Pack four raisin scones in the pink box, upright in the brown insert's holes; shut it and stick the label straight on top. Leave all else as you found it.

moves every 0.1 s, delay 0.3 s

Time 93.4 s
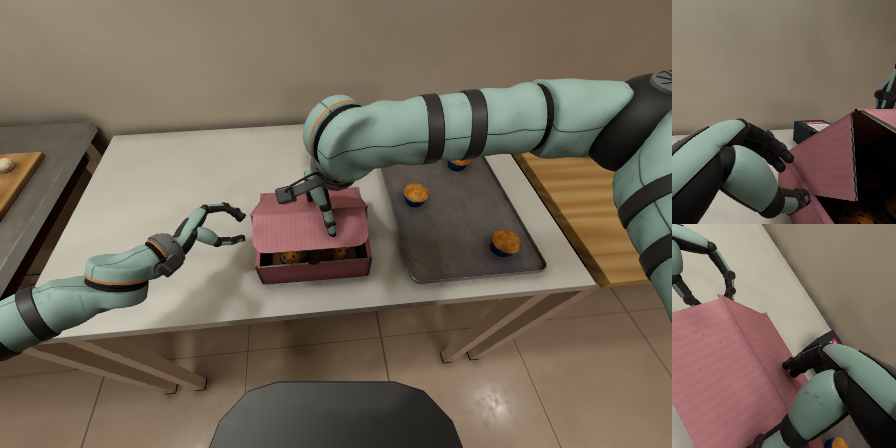C554 R494605333507598481465520592081t513489603i520589605m505589605e574549315 L454620337576560526510528405030t512482604i518440605m503440605e373583253 E500550

L493494522509521521500
L496495522508521521500
L499497523508521521500
L505499524509521521500
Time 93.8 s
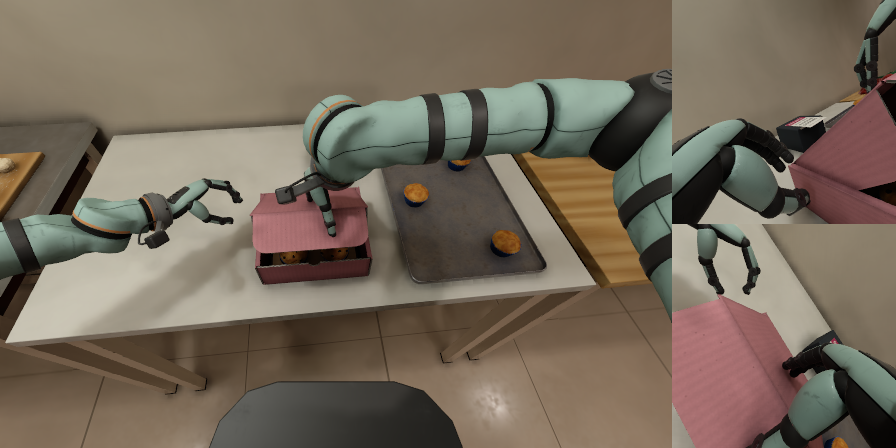C554 R494605333507598481465520592081t512489603i520589605m505589605e575548315 L449619347560579513469538413030t512482604i518440605m503440605e373564270 E500550

L511502524510521521500e527488535
L519505524510521521500e532493536
L526509524510521521500e538495537
L534512523510521520500e545499538
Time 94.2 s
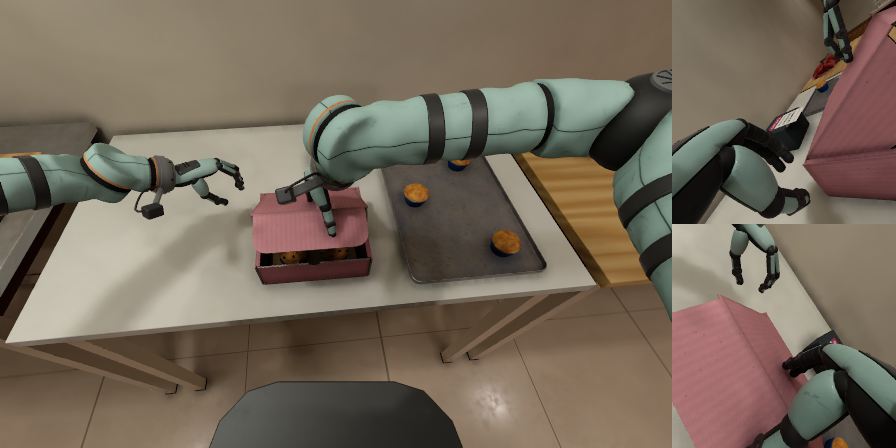C554 R494605333507598481465520592081t513489603i520589605m505589605e574548315 L447619357536593509432533435030t512482604i518440605m503440605e381551285 E500550

L540514521509520519500e550501535
L539513514507515515500e545503527
L536511506506510510500e537503519
L530509498503505505500
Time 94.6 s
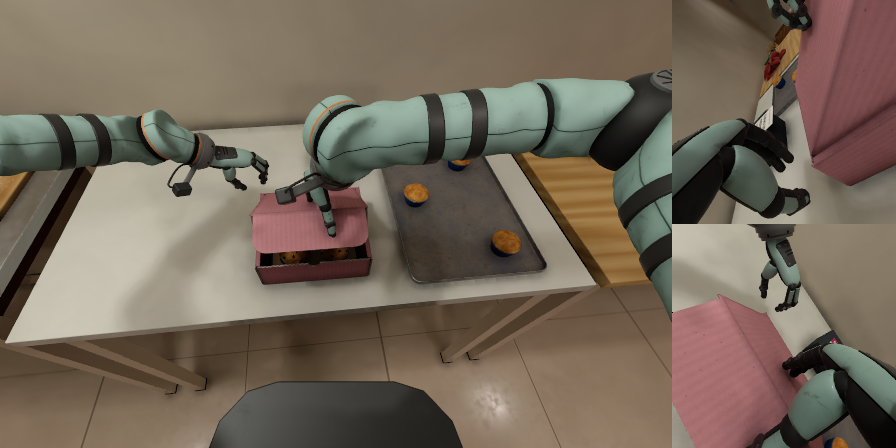C554 R494605333507598481465520592081t513489603i520589605m505589605e574548315 L457624369509598516407514466030t512482604i518440605m503440605e397549301 E500550

L525505493501502502500
L522504492
L518504493
L511502495
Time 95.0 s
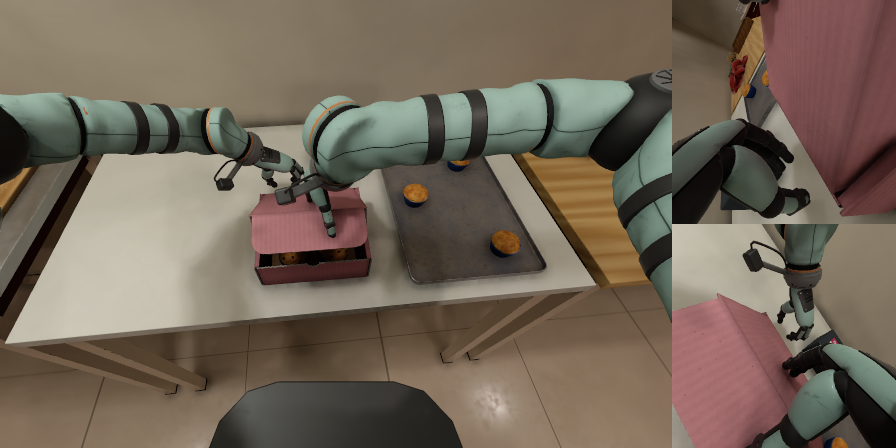C554 R494605333507598481465520592081t513489603i520589605m505589605e574548315 L471630373496597523401500483030t512482604i518440605m503440605e413550310 E500550

hold
hold
hold
hold
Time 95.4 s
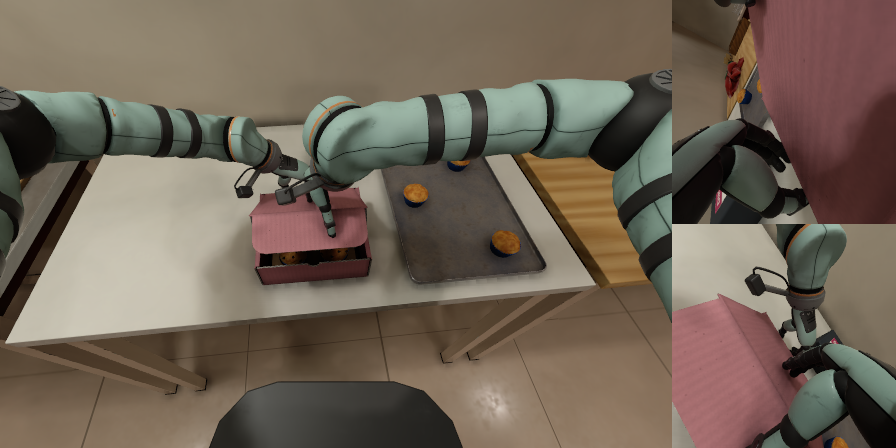C554 R494605333507598481465520592081t513489603i520589605m505589605e574549315 L479632371496597523401500484030t512482604i518440605m503440605e418549312 E500550

hold
hold
R501498498
hold
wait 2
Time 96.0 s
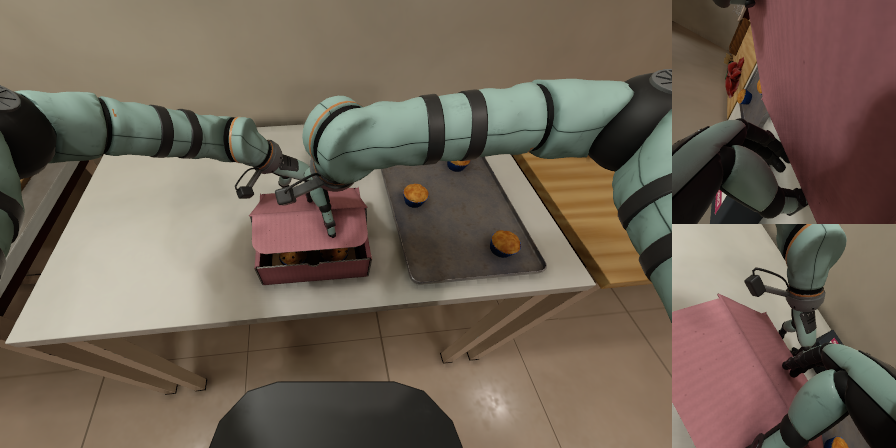C554 R494605333507598481465520592081t513489603i520589605m505589605e574549315 L479632371496597523401500484030t512482604i518440605m503440605e418549312 E500550

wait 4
R498500499504500501500t500502501i500498500m500498500 L499498497
R496501499509500503500t500504502i500497501m500496501 L497498496
R498503499511500504500
R500505499511500504500t501507501m500497500
R501506498512500504500t501507502m500499500
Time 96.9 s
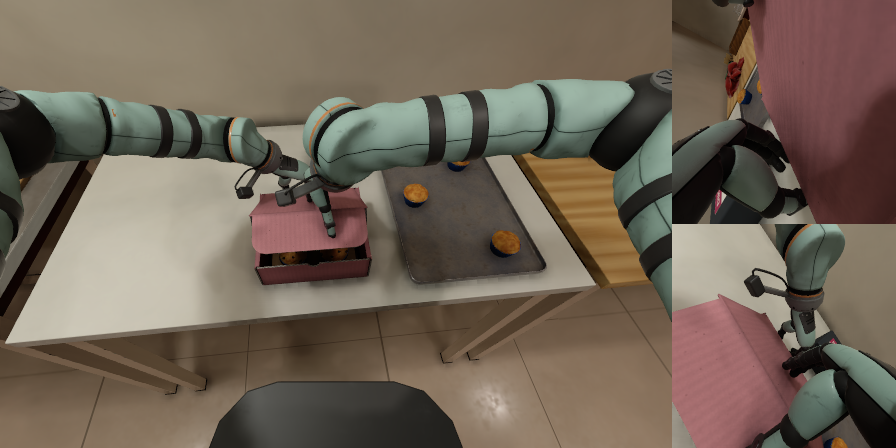C554 R494605333506598484465517592081t512489603i520588605m505589605e574549315 L479632370496597523401500484030t512482604i518440605m503440605e418549312 E500550

R501507497512500505500t501510502i500499500m500497500 L500499499
R501506498512500505500i500498500m500497500
R500506499511500504500
R500508498512501504500t502507501
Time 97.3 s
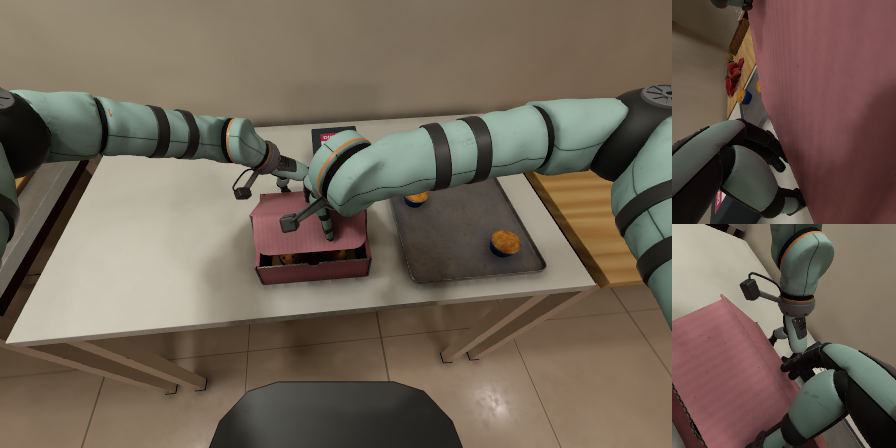C554 R493607333500600501464499593079t511493604i520585606m505585605e576552315 L478632370496597523401500484030t512482604i518440605m503440605e417549312 E500550

R501510497513501505500i500502499m500499500
R501508499511500504500
R500505500509500503500m500499500
hold
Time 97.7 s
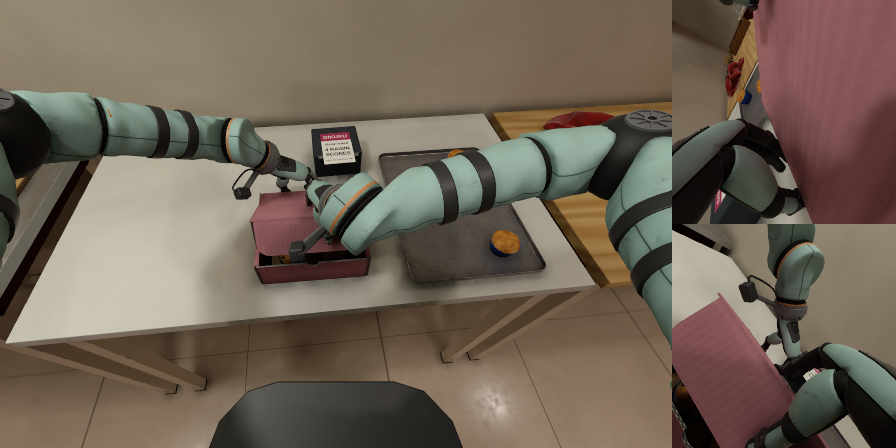C554 R493610333493598518466481592070t511498605i519579607m505582605e577559314 L478632370496597523401500483030t512482604i518440605m503440605e417549312 E500550

R500500500502500501500 Li500500501
R500500500
Rt501505501m500499500
hold
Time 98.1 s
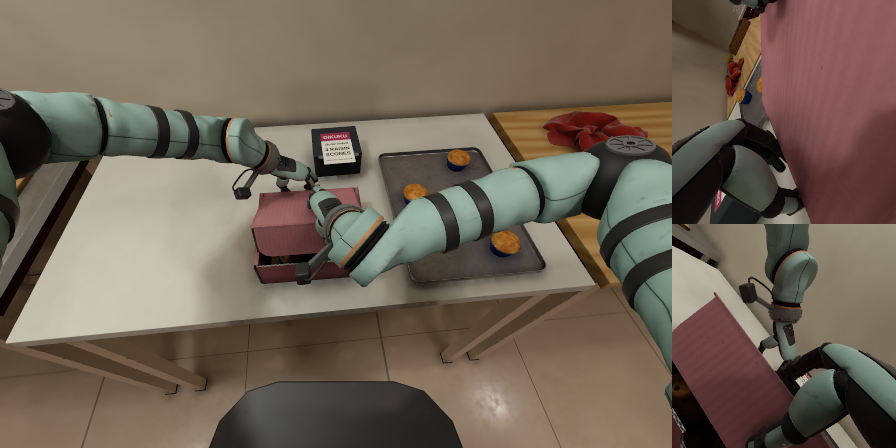C554 R493613333489595530467468589068t512499605i519578607m505581605e578565313 L478632370496597523401500483030t512482604i518440605m503440605e417549312 E500550

hold
hold
Li500500499
hold
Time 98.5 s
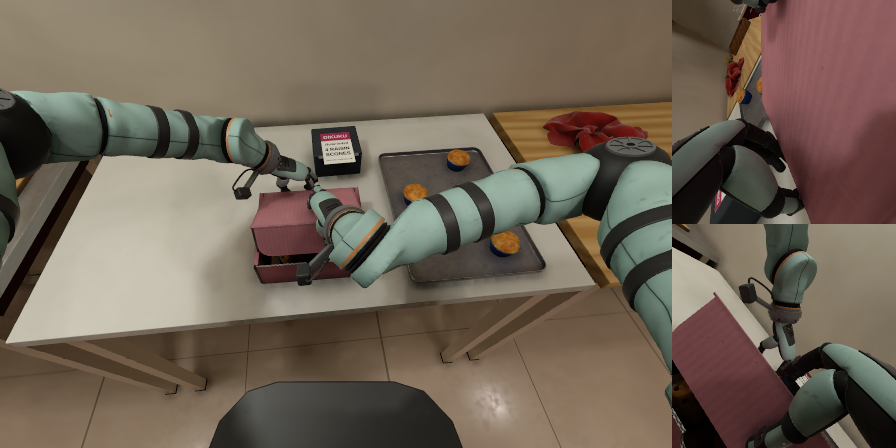C554 R493613333488595530467467588068t512499605i519578607m505581605e579565313 L478632370496597523401500483030t512482604i518439606m503440605e417549312 E500550

R500499500501500500500
R500500501504500501500
R500500502505500502500
R500500501
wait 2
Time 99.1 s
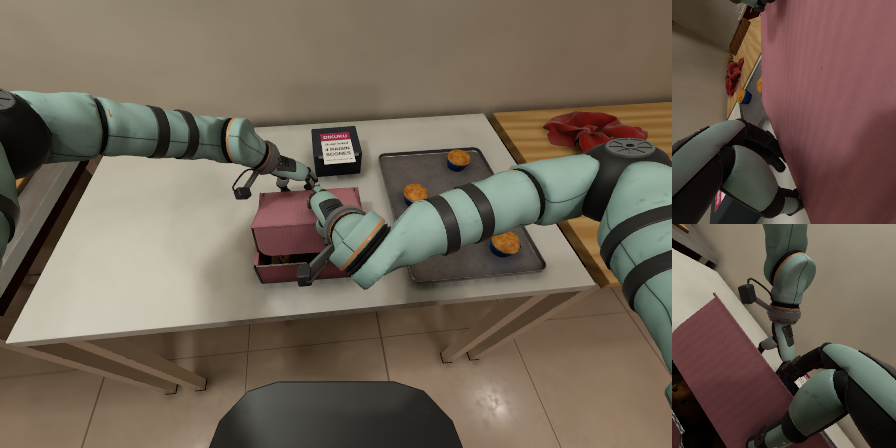C554 R493613333488594533467465588068t512499605i519578607m505580605e579566312 L478632370496597523401500483030t512482604i517440605m503440605e417549312 E500550

Li501499500
Ri500503499 Lt501500500
hold
Li501500501
hold
R500501499502500500500
R500506498505500501500i501503499
R501510496507501503500
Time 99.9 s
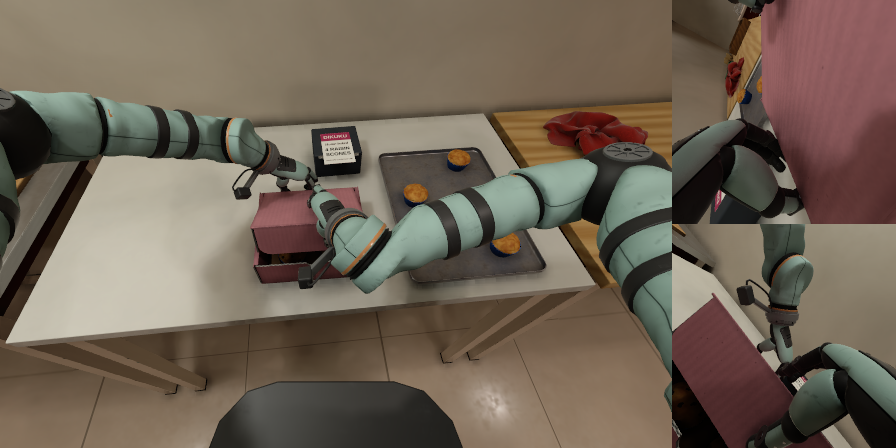C554 R493613334486593534467463587067t512499605i519578607m505580605e579567312 L478632370496597523401500483030t513482604i518439605m503440605e417549312 E500550

R501511495509501503500
R501511495509500503500 Li500500499
R501511496508500503500e499513497
R501511496506500502500
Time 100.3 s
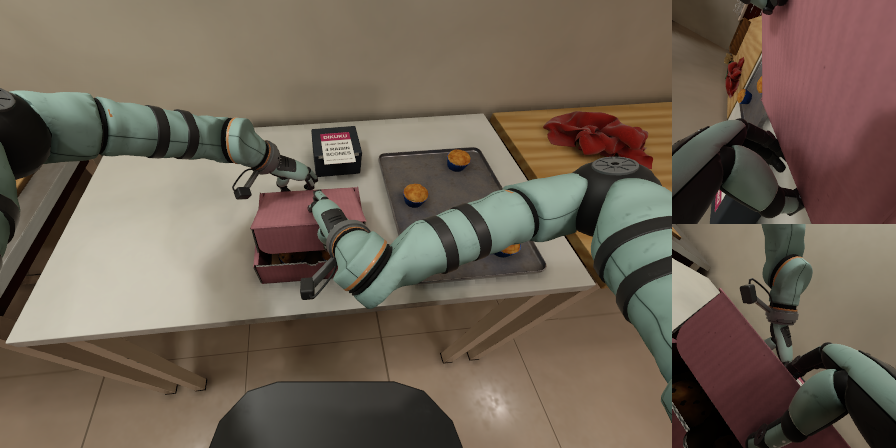C554 R493616333484590542469456584066t513500606i520578607m505580605e579571311 L478632370496597523401500483030t513482604i518439606m503440605e417549312 E500550

R500508497502500500500
R500505497496500498500
R500502498487500495500
R500500499481500493500t500502500i500501499e497479507
